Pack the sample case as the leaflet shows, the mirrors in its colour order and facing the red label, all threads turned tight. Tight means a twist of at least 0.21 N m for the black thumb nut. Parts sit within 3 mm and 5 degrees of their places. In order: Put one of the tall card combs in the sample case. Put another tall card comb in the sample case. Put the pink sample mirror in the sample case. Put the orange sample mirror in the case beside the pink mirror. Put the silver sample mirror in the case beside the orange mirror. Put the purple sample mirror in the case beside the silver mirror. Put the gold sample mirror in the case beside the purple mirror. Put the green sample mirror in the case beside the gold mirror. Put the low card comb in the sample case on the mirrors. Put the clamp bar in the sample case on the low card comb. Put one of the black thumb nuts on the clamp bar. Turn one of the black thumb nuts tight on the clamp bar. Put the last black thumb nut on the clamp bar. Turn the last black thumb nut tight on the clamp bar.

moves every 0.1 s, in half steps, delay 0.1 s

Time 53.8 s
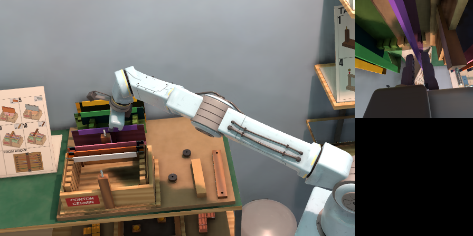C541 R430775549459591504504506400013e512720494

R501516497
hold
hold
R500500500500500500487
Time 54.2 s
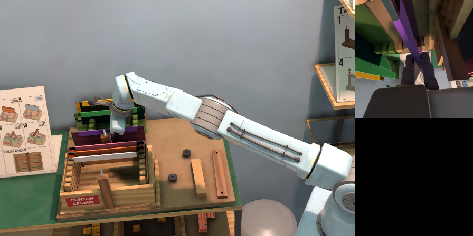C541 R430778548459591503505505400013e512721494

hold
hold
hold
hold
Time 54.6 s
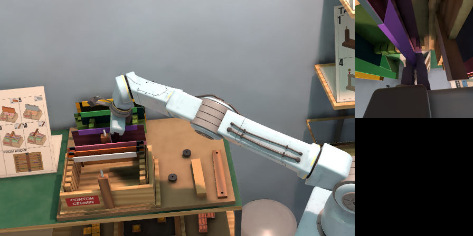C541 R430778548459591502505504400004e512721494

hold
hold
hold
R503488508
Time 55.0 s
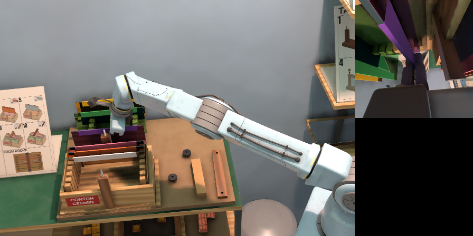C541 R430778547460591500506503400002e512721494

R504474507
R506456501503502501500
R507444496501500502500
R504428495
